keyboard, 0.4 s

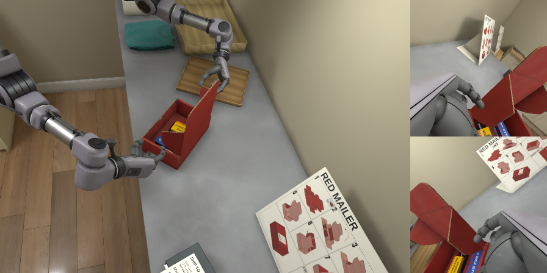R -69 816 544, 18 39 90, 94 21 -28, 35, tips 15 12 124, 24 81 126, 5 44 74, -11 40 66, -27 38 59. L 112 826 833, -68 37 -64, -73 -23 64, 27, tips 16 -18 124, 23 -76 125, 5 -44 73, -11 -40 65, -27 -38 58. Base. Camera 986, 10 80 59, 99 -12 0

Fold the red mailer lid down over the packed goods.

R> d63 r6 w7 i1 e1 z2 thumb 0 1 0 ring 0 0 -1 L> d22 r14 s40 z11 thumb -1 8 1 index 0 -7 0 middle 0 0 2 ring 0 -1 1 little 0 0 2
